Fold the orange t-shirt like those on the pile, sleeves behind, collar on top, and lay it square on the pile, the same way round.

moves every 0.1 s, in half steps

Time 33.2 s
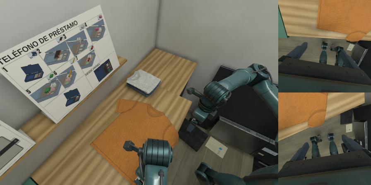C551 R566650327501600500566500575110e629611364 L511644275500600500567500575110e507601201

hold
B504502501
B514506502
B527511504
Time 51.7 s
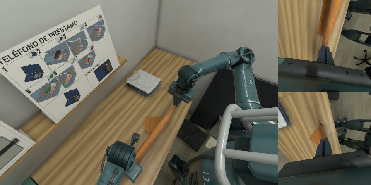C551 R549655352500600499579500439004e617603382 L489655276500600500579500438004e464600205

R520522486 L519522485
R519522485 L519522485
R520522483 L519522485
R519522485 L519522485
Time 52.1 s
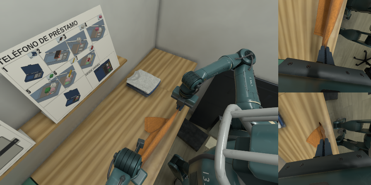C551 R554660349500600499579500439004e620605383 L493660272500600500579500438004e464601203

R518520486 L518520486
R513518488e507500498 L513518488
R509512492 L509514490
R505506497 L505508494
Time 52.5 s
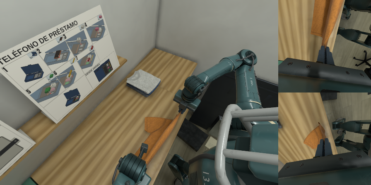C551 R556663347500600499579500439004e622606383 L496664270500600500579500439004e464603202

R504504498
hold
hold
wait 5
R497502500 L499504501
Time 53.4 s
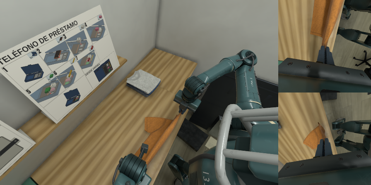C551 R557664346500600499579499439004e622606383 L496664270500600500579500438004e464603202

R495506503 L497508503
R492512506500500497500 L492512506499500499500
R489518509498500496500 L486516509497500497500
R484520512497500497500 L484520512497500495500e498504511
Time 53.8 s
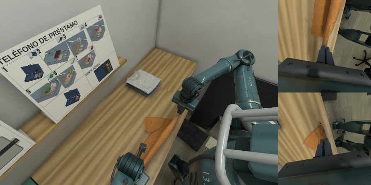C551 R555666348502600499579498439004e620607383 L495666271501600499579498438004e463604203

R482522514497500497500 L482522514497500495500
R481520515497500495500 L482520514496498496500
R481520515495500493500 L482520514496500496500
R481518515493500493500 L481518515495500493500
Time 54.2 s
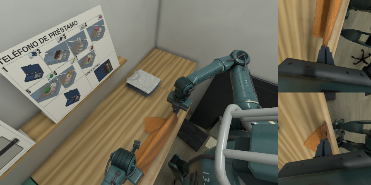C551 R551671351506600496579493439004e615608384 L491671274506600495579493439004e462606206

R481516515493500493500 L480516517494500492500
R481514515494500492500 L480516517494500492500
R481516515494500492500 L481516515494500492500
R481518515492500491500 L481518515492500491500
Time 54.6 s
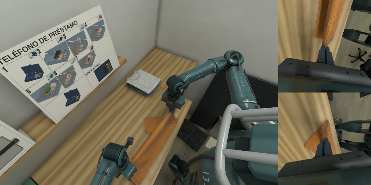C551 R546674354512599491578485439004e609609385 L486675278512599491578485439004e461609211

R480520517492500491500 L480520517492500491500
R478522518492500491500 L480522517492500491500
R480522517492500491500 L478522515492500491500
R478522515494500492500e463504499 L477524517491500492500
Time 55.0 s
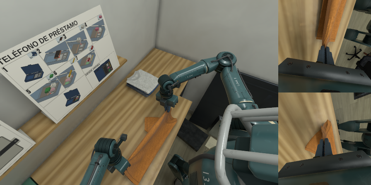C551 R542679358520597485576475440004e602611385 L482679281520597485576475440004e459612216

R478524515494500492500e466506499 L480524517493500493500
R480524517494500492500e469510499 L481522515494500492500
R484522515494500492500e472512499 L482520514495500493500
R488514511496500496500 L488514511497498495500
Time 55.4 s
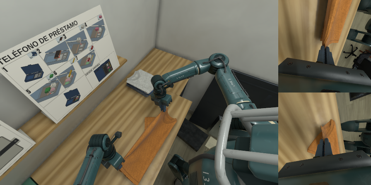C551 R537684362526595480575467442004e594613385 L477684285526595480574468442004e459615222

R493508505497500497500 L495508506497500497500
L497504503
hold
R500500500
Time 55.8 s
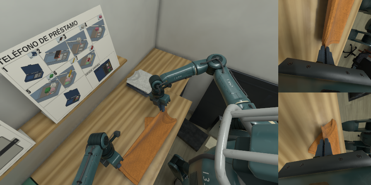C551 R536686362527594479574466442004e593614385 L476686286527594479574466442004e459616224

hold
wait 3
R497500503 L497500500
R496498504499500499500 L495498503499500499500
R491496508 L491498508497500497500
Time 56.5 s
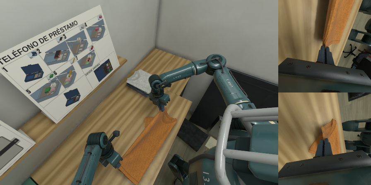C551 R536685363527594478574465442004e592614385 L476685286527594479574465442004e459616224

R485496511497500497500 L488496511497500497500
R484498512498500496500 L485496514498500496500
R485498511 L484496512e502496515
R489498509499500499500 L489498509499500499500
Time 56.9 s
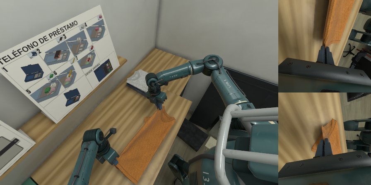C551 R532685365529593477573463443004e589614384 L472685289529593477573463443004e459616227

R495498506 L493498505
R497498503 L496500502
hold
hold
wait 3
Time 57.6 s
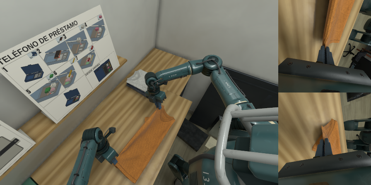C551 R532684366529593477573463443004e588615384 L472685289529593477573463443004e459616228

R500502500499500499500 L501502499499500499500
R500506500498500496500 L503504497497500497500
R501510499497500495500 L505510497497500495500
R501514499495500493500 L507514495495500493500
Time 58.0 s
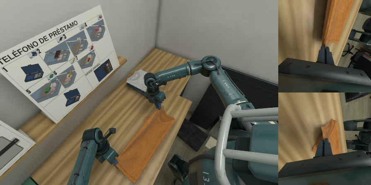C551 R532686366532592475572460444004e587615384 L472686288532591475572460443004e459617229

R500516500494500492500 L507516495494500492500
R500518500493500493500 L505518497494500492500
R499520501493500493500 L503520497493500493500
R497520503495500493500 L499518499493500493500
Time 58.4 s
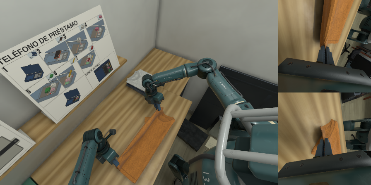C551 R532690366537588471570453446004e583619383 L473690288537588471569453446004e459620231

R492520506495500493500 L495520503495500493500
R488520508495500493500 L493520507497500495500
R486518509497500495500 L491520508496500496500
R487518512496500496500 L489518509496500496500
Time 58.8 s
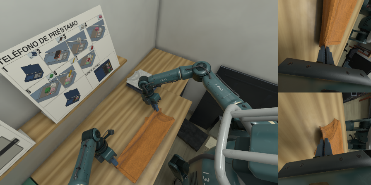C551 R529694368541586468567448447004e578622381 L471695289541586468567448447004e459624235

R485518514496500496500 L489516509497500495500
R485516511497500495500 L488516511497500495500
R486514509 L489516509497500497500
R489514509499498499500 L489514509497500497500
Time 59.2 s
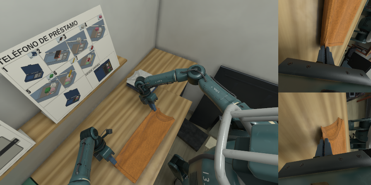C551 R526698370543583466566445448004e572626379 L469698291544583466566445449004e460628240

R488514511497498497500 L488512508
R488514511 L489512506499500499500
R489512509499500499500 L491512508499500499500
R491508508 L493510507499500499500
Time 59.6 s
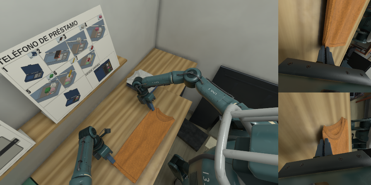C551 R523701372545582465565443450004e568629377 L467701293545582465565443449004e462630243

R493506505499500499500 L493506505e504502514
L496502502e502496510
R499500501 L499500501
hold
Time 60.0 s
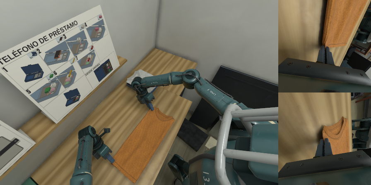C551 R523701373545582465565443450004e566630376 L466701294545582465565443449004e462630245

hold
L500500500499500499500
R500500500
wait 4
L501500499
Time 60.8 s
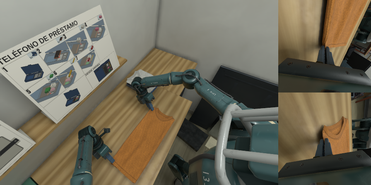C551 R523701373545582465565443450004e566630376 L466701294545582465565442450004e462631246

hold
L500500500
hold
hold
R499502501 L499502501
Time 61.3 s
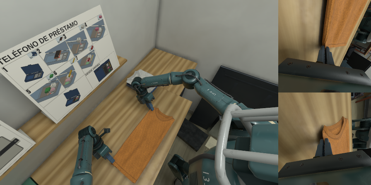C551 R523701373545582465565443450004e566630376 L466701293545582465565443450004e462631245

R496502504 L497504503
R492506506500500497500 L493506505499500499500
R491508508498500496500 L492508506
R492506506 L495506506499500499500
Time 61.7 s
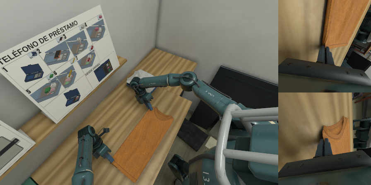C551 R521703374547581464564441450004e563632374 L465703295546581464564442450004e463632247

R495502506 L496502504
R497502503 L497502503
hold
hold
hold
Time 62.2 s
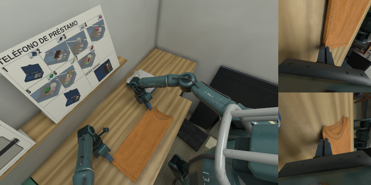C551 R520703375547581464564441450004e562633373 L464703295546581464564441450004e464633249

R500498500500500500519 L500500500501500499519
hold
R500500500
hold
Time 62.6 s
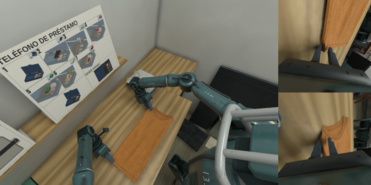C551 R520703375546581464564441450023e562633373 L464703295547581464564441450023e464633248

hold
hold
R499498501 L497498500
R493498505 L493496505
R488494511 L489494509
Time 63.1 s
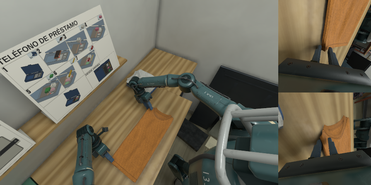C551 R519702376547581464564441450023e561633372 L463703296547581464564441450023e464633249

R485490514 L487490512
R484484512 L484484512
R485482511 L484480512
R489478509503500505500 L487476512503500505500
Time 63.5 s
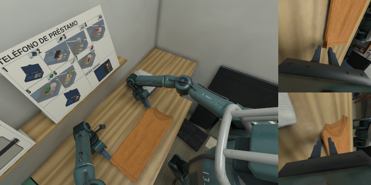C551 R516699378546581464564442450023e556634368 L460699298546581465564442450023e466633253

R491474508508500509500 L489474509506500511500
R493468507511500512500 L491468508509500514500
R493464505511500512500 L491464508511500512500
R496464504509500514500 L492464506511500512500e490462478
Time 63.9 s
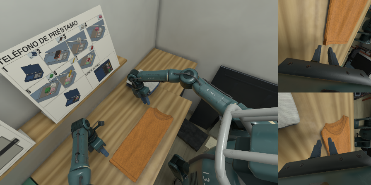C551 R514692380538588471569452446023e561626373 L458692300538588471569452446023e464627249

R497466503508500512500 L495466503509500511500
R499476501505500507500 L499476501505500507500
R499486501503500503500 L499486501503500503500
R499494501
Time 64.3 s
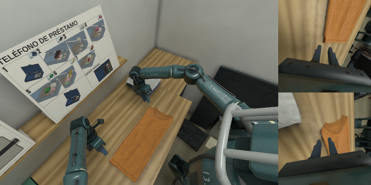C551 R514687380534590474571457445023e566621375 L457687301534590474571457444023e462621246

hold
R500500500500500500500 L500500500
hold
R500500497
R500502494501504501500 L503500503501504501500
R501502490501508501503e510492504 L506502505503508500503
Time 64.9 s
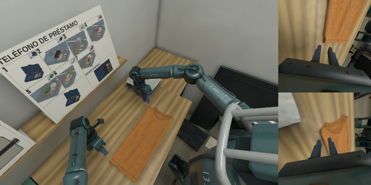C551 R514687379533591474571458444023e567621376 L457687301533591474571458443023e462621245

R503502479503514503500e517484508 L512502511504512501500
R502504467506520505503e528488514 L516504515506518500500
R504506463509526505500e532490515 L522504520508526500500
R502506459509530505500e529486513 L525508523510530501504
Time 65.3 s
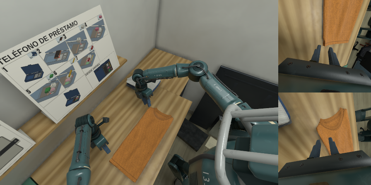C551 R514688373526593474563463432027e572618378 L461688304530592474562461432026e463621247

R503506455509530505500 L525508523510530501500
R504508453507530507504 L525508523508528500500
R505506456507532507500 L525506523508528500500
R505506456507532507500 L525506523510530501504e506496514
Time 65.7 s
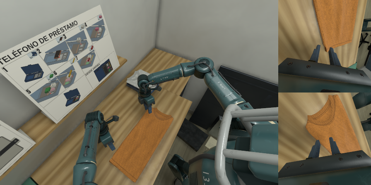C551 R515690363516596475546471416031e578615381 L466690309523594474545466417030e464622251

R503506455509530505500 L523506523510530501500e508494515
R505508456507530504504 L523506523510528501500e506500514
R505508456506530505500 L525508523510528501500e506500514
R503506457507530507500 L527506524510530501504
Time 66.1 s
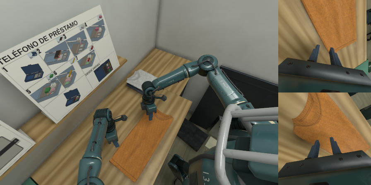C551 R516691353506597479527478406035e581612381 L472691315517596477525473407034e466621254

R506506457509530505500 L524506524510528501500
R503506457509530505504 L525506523510528498500
R503508457509532505500 L525506523510530498500
R505506456509532505500 L524506524510528501504
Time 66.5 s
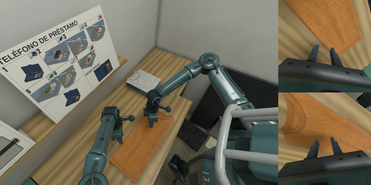C551 R517693343497599485505485401039e581609381 L477692320513597481503480402038e468622257

R505506456507530507500e481476485 L524508524510528501500
R506508457507530507505 L527508524510530501500
R506506457509532505500 L527506524510530501500
R505506459509532505500 L527506524508528500504
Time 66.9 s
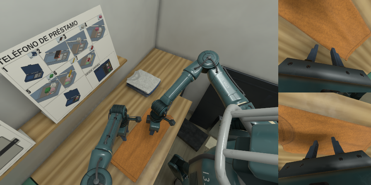C551 R519694333490599493482492402044e576603377 L483694326508599486480488403042e469623260

R505506459509530505500 L524506524508528500500e511496515
R505506459509530505504 L524506524510528501500
R506506457507532507500 L527506524510530501500
R508506459507530507500 L527508524508528500504
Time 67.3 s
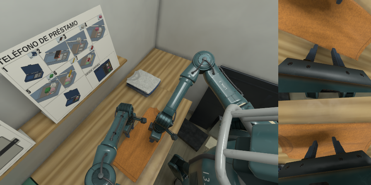C551 R520695324485599503460497408048e568600371 L488695331505599491459494409046e472623264

R506506463507528504500 L523506523508526500500
R505506467507524504500 L521504519508522500500
R503504476504518504500e472494475 L515502513506516500500
R502502486501510501503 L509502508503510500500
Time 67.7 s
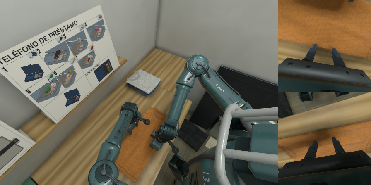C551 R521696317483598511445500417048e560599364 L493696335505600496444499417050e473625266

R501500496500504500500
hold
R500500500500500500500
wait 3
R500504500 L500502500
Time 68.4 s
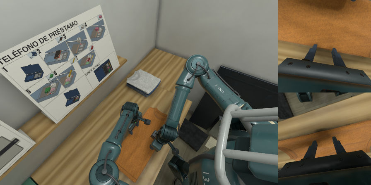C551 R521696316483598512443500418051e559599364 L493696336505600496443500418050e473625266

R500508500 L500508500
R500514500 L500514500
R500518500 L500520500
R500524500 L499524501501500501500
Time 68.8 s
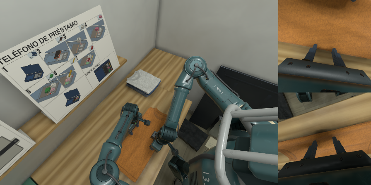C551 R521699316483598512443500418051e558601364 L493699336505600496443500418050e473627266

R500526500 L499526501
R500524500 L500526500
R500522500500500500497 L501522499
R500516500500500500496 L500514500
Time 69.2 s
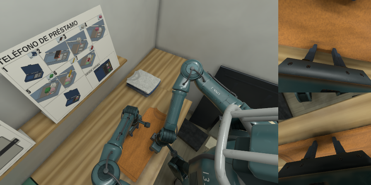C551 R521705316483598512443500418048e555605364 L493705336504600497443500418050e474630267

R500510500 L499510501e501500501
R500504500500500500503 Le501498501
R500504500
hold
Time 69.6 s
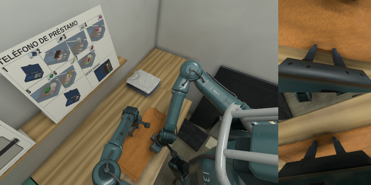C551 R521705316483598512443500418050e555606363 L493706336504600497443500418050e474630267

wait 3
L500504500
L500506500
hold
hold
R500504500500500500492 L500504500500500500492
hold
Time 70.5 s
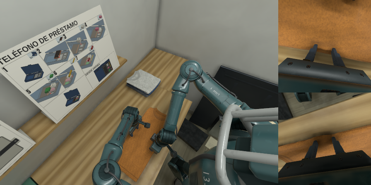C551 R521705316483598512443500418043e555606363 L493706336504600497443500418043e474630267

hold
hold
R500504500500500500492 L499504499499500499493
hold
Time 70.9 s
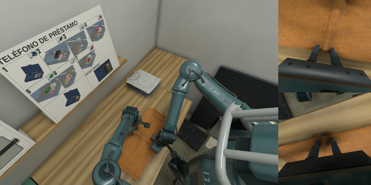C551 R521705316483598512443500418035e555606363 L493706336505600497443500418035e474630267

L500506500500500500500
hold
R500504500499500499494 L499504499500500500493
hold
hold
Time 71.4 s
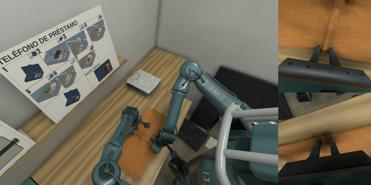C551 R521705316483598512443500418029e555606363 L493706336504600497443500418028e474630267

hold
R500504500500500500492 L500506500500500500493
hold
hold
hold
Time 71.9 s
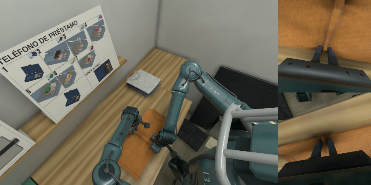C551 R521705316483598512443500418021e555606363 L493706336504600497443500418022e474630267

R501504501500500500493 L500504500500500500492
hold
hold
R500504500 L500506497
